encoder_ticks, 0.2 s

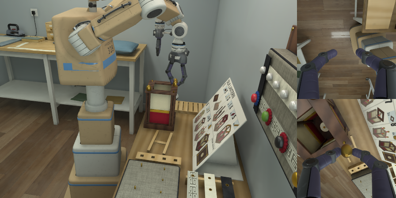R joints 125 17 -121 97 -67 30 -149, 408 -185 261, 0 0 -100, 72 -69 0, 18, tips 0 -17 145, 0 17 146. L joints 134 30 -123 113 -68 31 -113, 360 249 284, 0 1 -100, -19 -98 -1, 37, tips 0 27 146, 0 -26 146. Torso joints 598. Base. Camera 227 -1212 668, 5 90 -43, 100 -4 3
3469,2238,674,3148,1290,2390,356,18,0,-17,145,0,17,146,3575,2388,647,3337,1279,2397,765,37,0,27,146,0,-26,146,598,0,0,2048

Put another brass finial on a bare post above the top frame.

3447,2233,670,3156,1310,2370,334,3,0,-2,139,0,-6,136,3575,2388,647,3337,1279,2397,765,37,0,27,146,0,-26,146,598,0,0,2048
